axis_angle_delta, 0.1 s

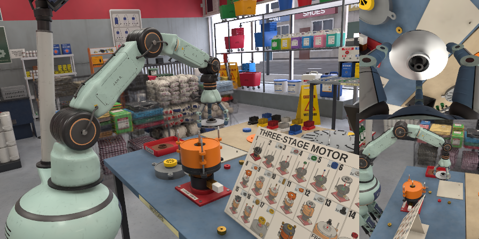R 584 109 999, 0 1 -100, 100 -1 0, 118, tips 0 -69 147, 58 34 147, -57 33 147. Base. Camera -186 -898 1327, 50 83 -24, 85 -53 -8

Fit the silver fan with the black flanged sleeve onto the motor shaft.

position: -3.1 -2.8 3.2; rotation: -0.37 0.92 0.07 0.4; gripper: 10.4; thumb: 0.0 1.1 0.1; index: -1.5 -0.9 0.1; middle: 1.6 -0.9 0.1
base: 0.0 0.0 0.0
